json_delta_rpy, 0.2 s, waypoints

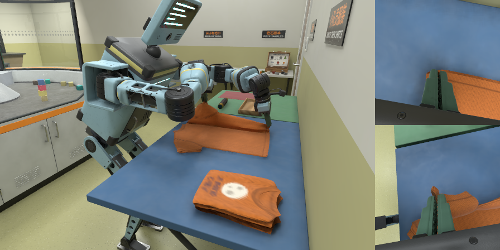R 365 109 140, 2 59 -81, 100 1 2, 4. L 687 106 56, 29 20 -93, 2 -98 -21, 2. Base. Camera 705 -1007 439, -34 87 -35, 93 36 0

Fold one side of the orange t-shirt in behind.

{"right": {"position": {"x": 0.1, "y": 21.8, "z": -12.6}, "rotation": {"roll": -3.5, "pitch": 0.0, "yaw": 0.0}, "grip": 0.05}, "left": {"position": {"x": 0.7, "y": 11.4, "z": -5.9}, "rotation": {"roll": -2.0, "pitch": 0.3, "yaw": 0.0}, "grip": 0.05}, "base": {"forward": -0.1, "left": 0.0, "turn_left": 0.0}}
